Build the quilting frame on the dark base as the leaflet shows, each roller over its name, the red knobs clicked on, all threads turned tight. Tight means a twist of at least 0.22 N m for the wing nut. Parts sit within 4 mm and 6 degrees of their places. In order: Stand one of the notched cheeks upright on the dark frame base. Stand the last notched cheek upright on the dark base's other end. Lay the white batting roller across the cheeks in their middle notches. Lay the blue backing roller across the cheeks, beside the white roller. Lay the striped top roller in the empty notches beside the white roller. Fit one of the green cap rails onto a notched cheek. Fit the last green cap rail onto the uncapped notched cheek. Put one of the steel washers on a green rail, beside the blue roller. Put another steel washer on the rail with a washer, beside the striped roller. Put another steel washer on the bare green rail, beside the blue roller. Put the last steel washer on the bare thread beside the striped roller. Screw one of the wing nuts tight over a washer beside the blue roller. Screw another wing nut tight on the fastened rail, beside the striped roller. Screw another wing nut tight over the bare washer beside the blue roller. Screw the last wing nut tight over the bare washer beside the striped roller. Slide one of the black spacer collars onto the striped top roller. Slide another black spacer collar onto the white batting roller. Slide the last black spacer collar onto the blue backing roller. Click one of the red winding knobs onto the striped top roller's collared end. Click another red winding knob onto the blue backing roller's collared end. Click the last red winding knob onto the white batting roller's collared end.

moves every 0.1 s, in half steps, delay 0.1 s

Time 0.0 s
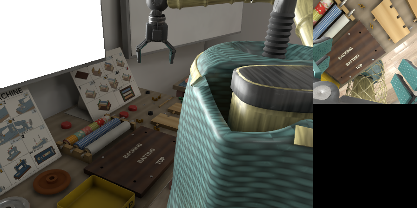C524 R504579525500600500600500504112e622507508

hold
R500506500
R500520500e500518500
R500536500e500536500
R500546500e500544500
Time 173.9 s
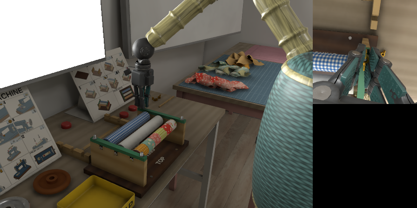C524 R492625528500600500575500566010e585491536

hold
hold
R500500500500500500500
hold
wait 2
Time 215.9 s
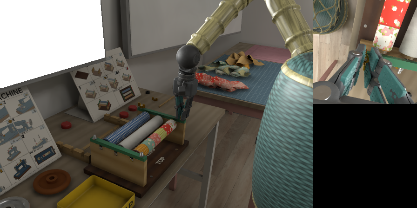C524 R533625504500600499430500571010e612496560

R501502498501616498500
R501502498501618498500e485438415
R503502499500618500500
R503502499500616500500
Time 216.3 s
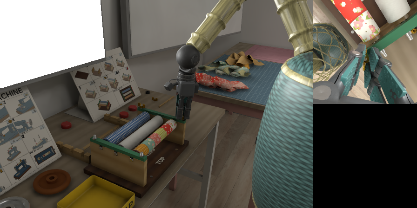C524 R533625504500600499512501599010e610483542

R503502499501588498532e484460424
R501502498501500498500
R503502499501418498500
R502500504500386500500e515556597
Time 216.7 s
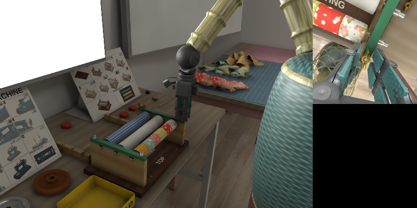C524 R533625504500600500518500598043e609481540

R500498500500382500500
R498500499500384500500e512564586
R498500499500384500500
R500500500500386500500e508562570
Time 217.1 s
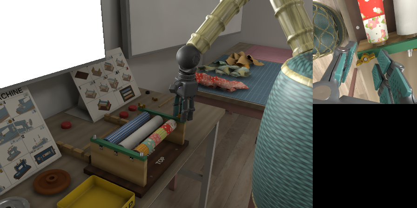C524 R533625504500600500434500575042e612495559

R500500500500390500500
R498500499500390500500e504556553
R498500499500392500500
R500500500500394500500e503552543
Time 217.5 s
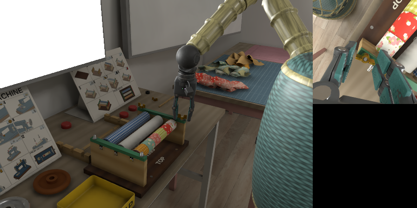C524 R533625504501600500400501501042e613507571

R501500498500394500500
R499500497500394500500e500546535
R498500499500394500500
R500500500500420500500
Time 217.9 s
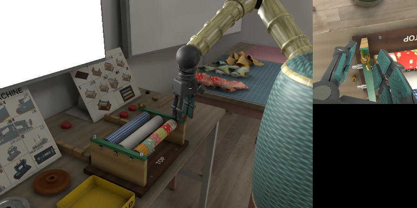C524 R533625504501600500430500428042e613517579

R500500500500462500500e502518513
hold
hold
hold
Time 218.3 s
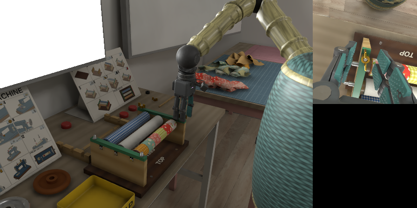C524 R533625504501600500444500417042e613520580

R501500498500546500466
R501500498500590500500e500462477
R499498497500604500500
R498500499500606500500e499456467
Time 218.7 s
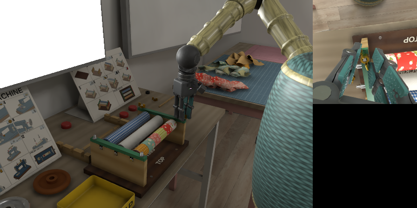C524 R533625504500600500409500458011e613513576

R501500498500608500500
R502500501500606500500e498452460
R501500498500606500496
R501502498500608500504e494448450
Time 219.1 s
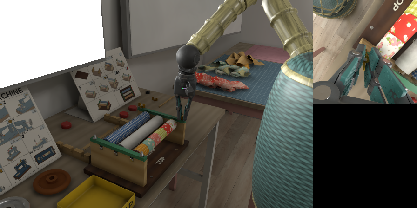C524 R533625504500600499407500538011e613502567

R503502499501612498500
R502502501501614498500e492442435
R503502499501616498500
R503502499501618498500e486440418
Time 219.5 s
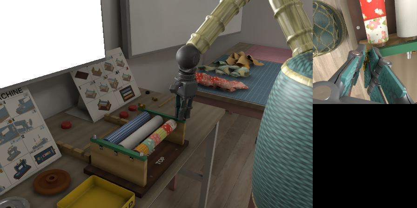C524 R533625504500600499469501595010e611490553

R503502499501618498500
R503502499501618498500e481442401
R503502499501580498532
R503502499501488498500
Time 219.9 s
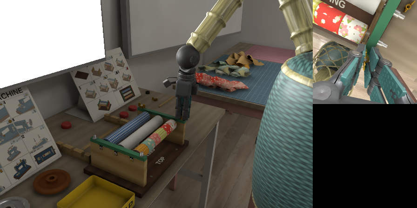C524 R533625504500600500546500589010e608479535

R503502499500412500500e510542573
R501500503500386500500
R499500502500382500500e513564593
R498500496500382500500
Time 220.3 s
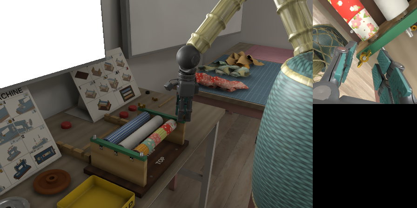C524 R533625504500600500471500596043e611490553

R498500499500384500500e509564575
R500500500500388500500
R500500500500390500500e505558559
R501500498500390500500
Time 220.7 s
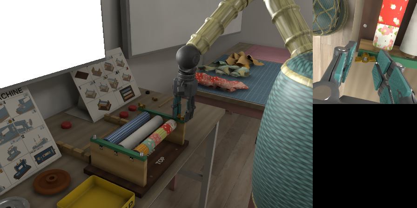C524 R533625504500600500408500540043e612503567

R500500500500392500500e503552546
R500500500500394500500
R500500500500394500500e502548536
R498500499500394500500
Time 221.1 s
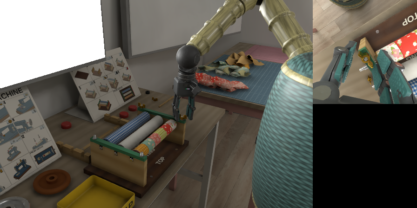C524 R533625504500600500409500459043e613514576

R498500499500396500466e501544531
R501500498500452500500
R501502498500538500500
R499500497500590500500e500464477
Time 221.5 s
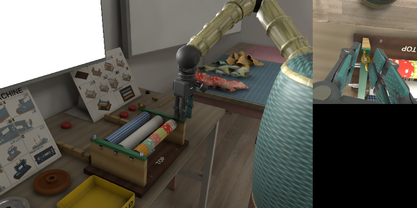C524 R533626505500600500430500429017e613519580

R499500497500606500496
R502500501500608500500e499454467
R502500501500606500500
R501500498500606500500e498452460
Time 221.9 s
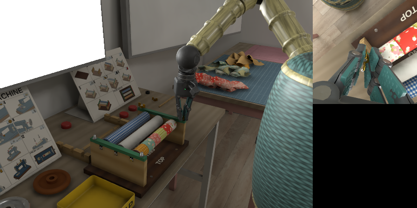C524 R533626504500600500400500500010e613510573

R501500498500610500500
R501500498500612500500e495444446
R501500498500612500500
R501500498501612498500e491442432
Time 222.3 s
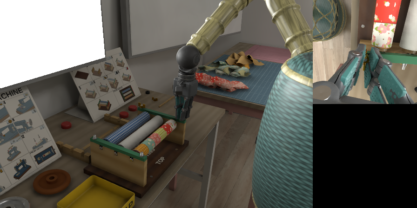C524 R533626504500600499441500581010e612495560

R501500498501614498500
R503500499501616498500
R503500499500618500500e483440409
R503502499501610498532
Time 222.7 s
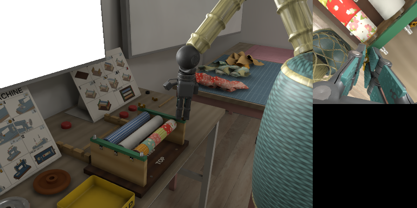C524 R533626504500600500526500597010e609482542

R503500499501536498500
R501500498500442500500e510530550
R501500503500394500500
R500502504500384500500e513562593
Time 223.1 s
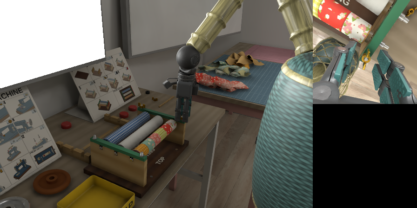C524 R534626505500600500505500600042e610485546

R498500496500384500500
R499500497500386500500e508562577
R500500500500388500500e509562568
R500500500500388500500
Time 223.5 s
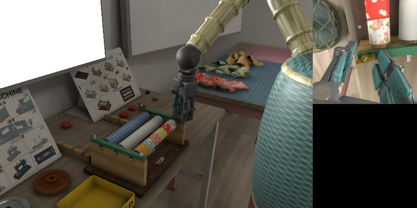C524 R533626504500600500426500568042e612499563

R498500499500390500500e505556551
R498498499500392500500
R500500500500394500500e503550543
R500500500500394500500
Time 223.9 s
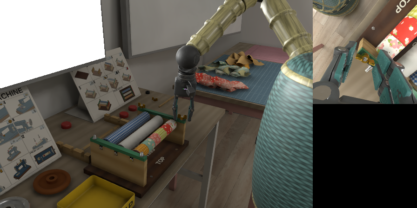C524 R533626504501600500400500491042e613510574

R500500500500394500500e500546535
R501500498500394500500
R500502500500402500500e501540526
R498500499500440500500
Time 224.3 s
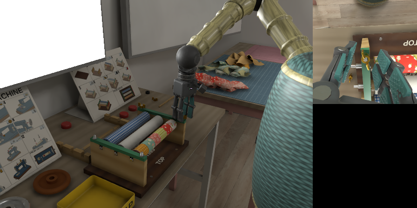C524 R533626504501600500437500423042e613520580

hold
hold
R501500498500500500500
hold
R500500500500508500466
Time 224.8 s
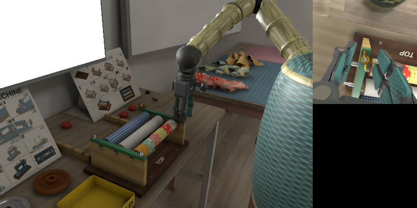C524 R533626504501600500444500417042e613521581

R500500500500546500500e501486491
R500500500500584500500
R501500498500602500500e499460474
R501500498500604500500
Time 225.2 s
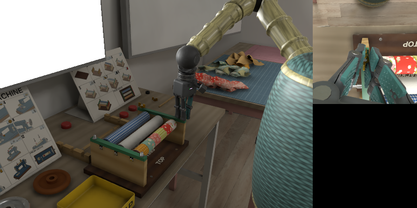C524 R533626504500600500414500449011e613515577

R501500498500604500500e499456467
R501500498500604500497
R501500498500606500497e496452459
R501500498500606500497
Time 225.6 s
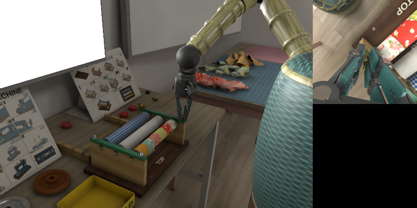C524 R533626504500600499403500526011e613505569

R501500498500604500497e494448450
R501500498501604498497
R503500499501604498497e491448439
R503502499500604500497
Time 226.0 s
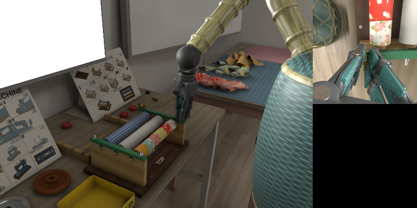C524 R533626504500600500451500587011e611493557

R503502499500604500497
R503502499501602498497e486448425
R501502498501584498497
R503502499500564500497
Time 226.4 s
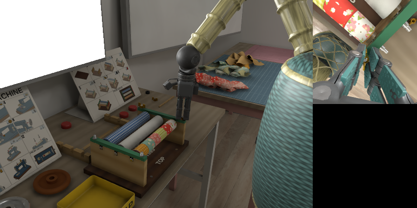C524 R533626504500600500526500596010e609482542

R503502499500556500500
R503502499501552498500
R500500500500496500500
hold
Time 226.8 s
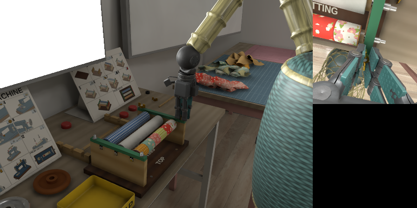C524 R533626504500600500559500581011e608478533

hold
hold
hold
hold
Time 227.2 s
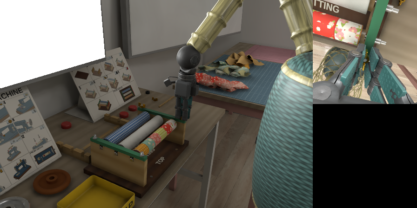C524 R533626504500600500550500586011e608479536

R500500500500498500519
R500500500500498500500
hold
hold
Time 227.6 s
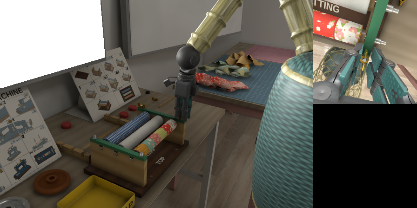C524 R533626504499600500550500587030e608479536

R501498498
R499486497e514500508
R499470502
R498460524
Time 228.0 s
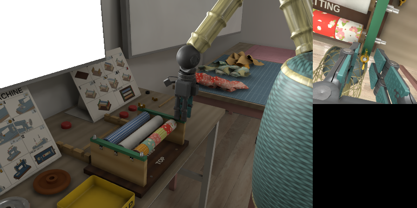C524 R533624504499600500549500587030e611479537

R493456547500500500505
R484472574
R479494596500498500500e522530557
R474506608500498500496e515538562
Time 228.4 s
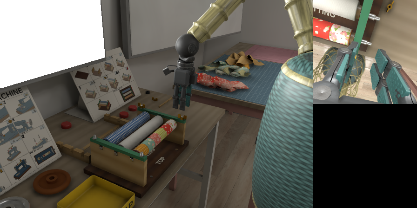C524 R531616517499600499549501587035e620482547

R474508608e511536553
R477512607e507536548
R475516606e500538544
R473524605e494540543
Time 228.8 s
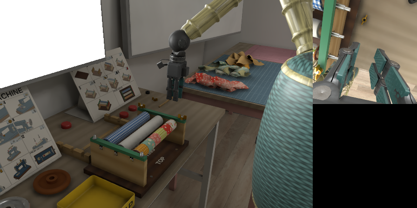C524 R526619541500600499549501587031e622491559

R474532603503500499503e489542542
R476536601
R475538599
R475540599
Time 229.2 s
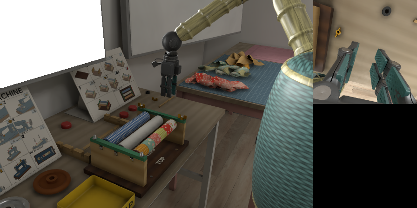C524 R520626564500600499549501587034e619501568

R476540601502498501500e484554539
R476540601e486556540
R476538601e482554536
R474536600
